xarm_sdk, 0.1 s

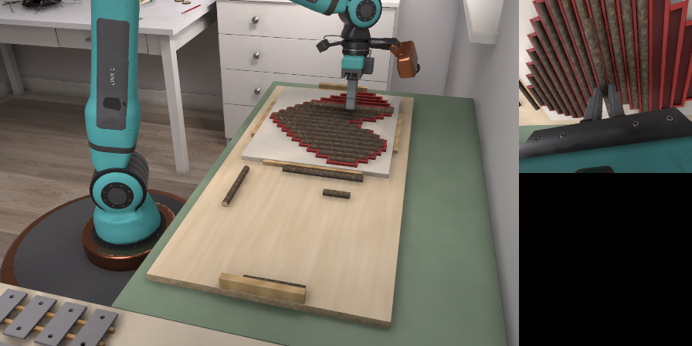R 658 -2 79, -5 -15 -99, 34 93 -16, 12. Camera 372 -1155 603, 4 85 -52, 100 -6 -2
arm.set_servo_cartesian([658.5, -1.5, 79.5, -170.9, 0.3, 160.0])
arm.set_gripper_position(96)

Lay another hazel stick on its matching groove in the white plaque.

arm.set_servo_cartesian([674.8, 64.5, 73.1, -169.4, 0.2, 160.0])
arm.set_gripper_position(0)
